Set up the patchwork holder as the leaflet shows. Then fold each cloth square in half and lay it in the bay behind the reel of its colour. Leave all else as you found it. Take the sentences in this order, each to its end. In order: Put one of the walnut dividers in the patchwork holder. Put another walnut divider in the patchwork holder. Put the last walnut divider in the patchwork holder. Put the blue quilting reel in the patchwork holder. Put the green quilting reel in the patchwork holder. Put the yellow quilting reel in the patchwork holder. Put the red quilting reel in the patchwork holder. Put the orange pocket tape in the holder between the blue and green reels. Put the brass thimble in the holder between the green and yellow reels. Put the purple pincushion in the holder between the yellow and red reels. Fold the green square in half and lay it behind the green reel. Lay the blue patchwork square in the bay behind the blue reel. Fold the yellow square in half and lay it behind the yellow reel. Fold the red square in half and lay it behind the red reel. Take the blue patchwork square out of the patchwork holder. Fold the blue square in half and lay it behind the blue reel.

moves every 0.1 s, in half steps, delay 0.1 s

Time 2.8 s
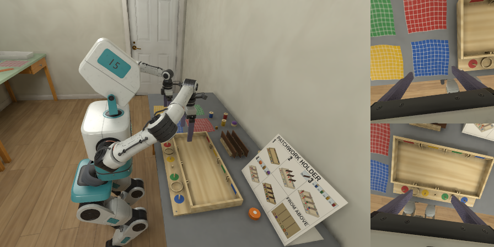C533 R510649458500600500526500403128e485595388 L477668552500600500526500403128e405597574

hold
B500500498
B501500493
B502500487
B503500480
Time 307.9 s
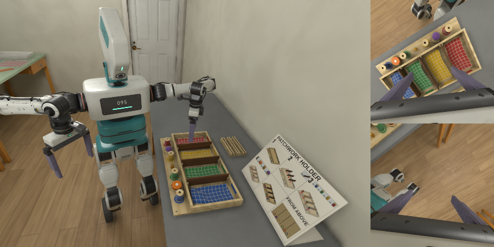C533 R394648390501600500450500413128e321591405 L518654461500600500518500598126e543605529

B500500448
B500500455
B500500462
L503500501 B500500469
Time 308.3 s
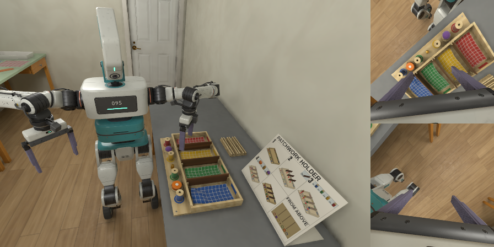C533 R374648394501600500435500424128e304591423 L508653442500600500535500594126e545605503

R502500499 B500500476
B500500484
R502500499 L501500502 B500500492
hold
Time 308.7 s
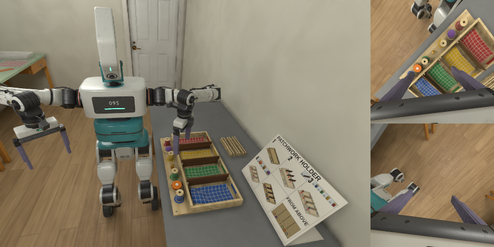C533 R368648396501600500431500428128e300591428 L504653436500600500541500591126e545605496

hold
hold
hold
B501500500
B508500501
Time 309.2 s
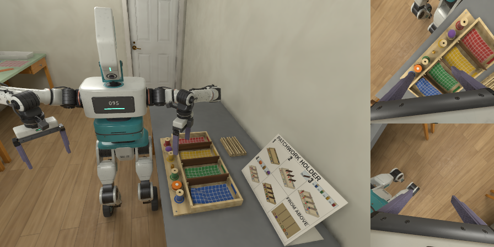C533 R367648396500600500431500428128e300590429 L504653436500600500541500591126e545605496

B521500502
B535500503
B546500504
B554500505
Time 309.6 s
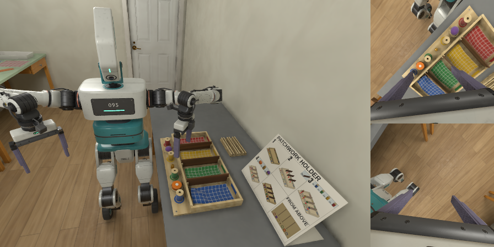C533 R370648388500600499431500428128e302590420 L506653428500600499541501591126e547606489

B559500505
B560501506
B558501506
B553500505
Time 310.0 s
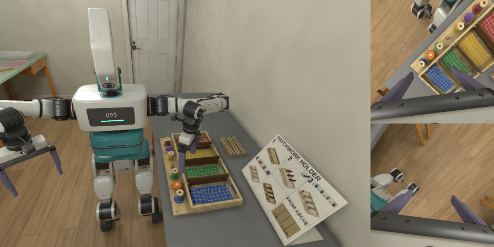C533 R376648362500600500432500427128e308590394 L512653405500600500539500592126e552605466

B545500504
B533500503
B520500502
hold
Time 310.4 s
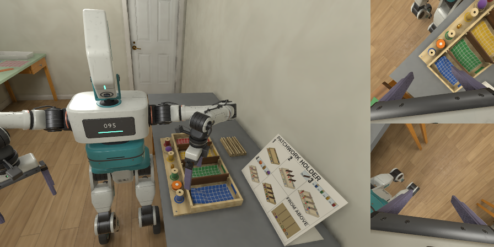C533 R383649341500600500433500426128e314590370 L518654385500600500538500593126e557605446

B500500506
B499500517
B500500529
R504500498 L502502499 B500500539
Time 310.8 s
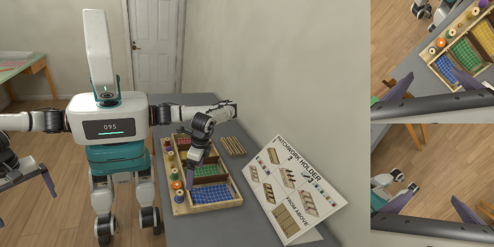C533 R385648340501600500435500424128e316590368 L520653387500600500536500593126e557605450

L501500502 B500500549
B501500557
R502500499 L501500502 B501500564
B500500570
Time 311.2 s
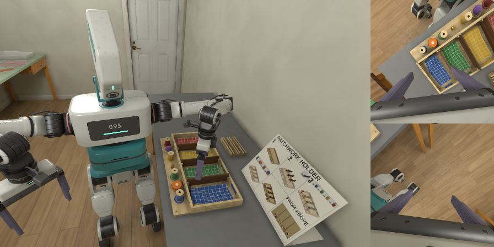C533 R402648336500600500447500415128e329590354 L528653403500600500522500598126e555606470

L501500502 B500500574
B500500576
B500500577
B500500576
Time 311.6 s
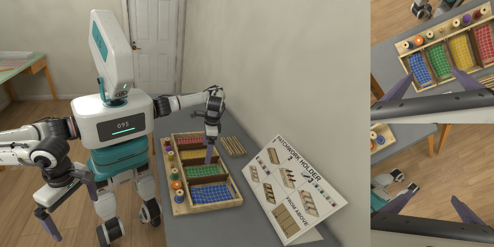C533 R431648335500600500470500405128e360590333 L536654432500600500497500600126e544606508

B500500574
B500500569
B500500563
B500500556
